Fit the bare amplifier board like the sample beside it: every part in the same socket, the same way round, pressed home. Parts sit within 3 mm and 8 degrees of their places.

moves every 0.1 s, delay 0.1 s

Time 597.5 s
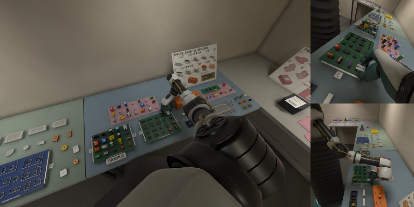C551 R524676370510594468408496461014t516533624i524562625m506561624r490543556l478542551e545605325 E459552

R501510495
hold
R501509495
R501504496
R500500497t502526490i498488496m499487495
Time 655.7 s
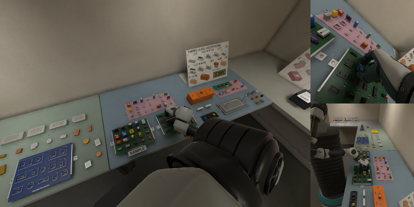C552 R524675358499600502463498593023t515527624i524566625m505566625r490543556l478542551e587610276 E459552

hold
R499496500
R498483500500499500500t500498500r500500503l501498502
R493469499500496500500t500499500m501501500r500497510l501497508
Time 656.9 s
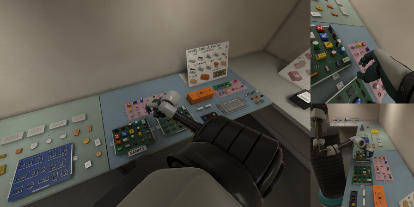C552 R490658358498600501412497548023t515528624i524566626m506566625r490541566l479539560e562622290 E459552

R448509521501465501500i500500499
R453510524501468501500
R459510523501471501500
R467509521501476501500
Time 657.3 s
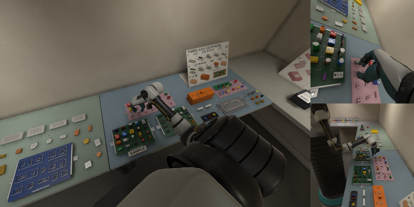C552 R469663367497600500400497500023t515528625i524566625m506566625r490541566l479539560e532622304 E459552

R475509520501481500500
R479510518500483500500
R483511515500486500500
R487512511501489500500
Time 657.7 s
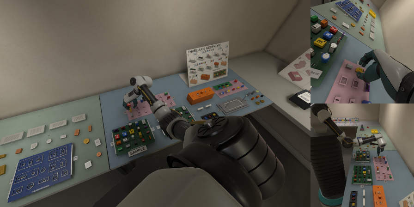C552 R458668376496600498404496471023t515528625i524566625m506566625r490541566l479539560e513611317 E459552

R494507505501494500500
R498501500
hold
R501499498
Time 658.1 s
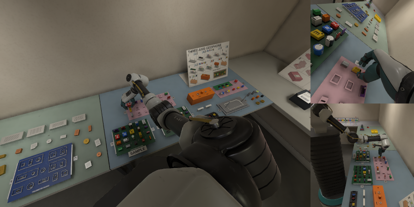C552 R455671378496600498407496464023t515528625i524566625m506566625r490541566l479539560e509606319 E459552

R501500499
R501505499
R501510498
R501510498
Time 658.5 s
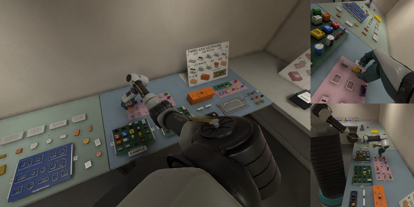C552 R455672378496600498407496464023t515528625i524566625m506566625r490541566l479539560e508606320 E459552

R501506499t500506500i500496501m500495500
R500502499
Rt500506500i500495500m500494500
R500498498t500505500i500493500m500494500
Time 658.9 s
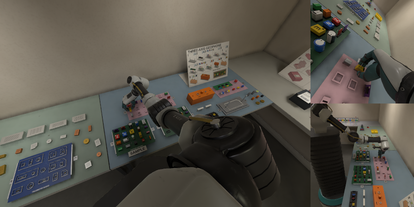C552 R455676378496600498407496464014t515533625i524562626m506562626r490541566l479539560e507605321 E459552

Rt500505500i500493500m500494500
Rt500502499i500497499m500499499
Rt500507497m500498498l500500499
Rt501512496i499497498m500496497r500500497l500500498
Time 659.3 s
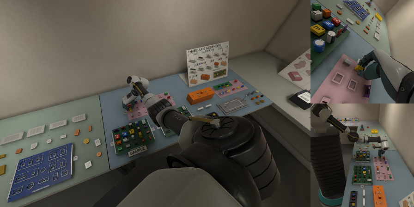C552 R455676378496600498407496464010t515533625i524558626m507559626r490541566l479539560e507605321 E459552

Rt502514496i499495498m499494498l501500497
Ri499494498r500500497
R500496498t501511497r500500497l501501497
R500492498m500494497
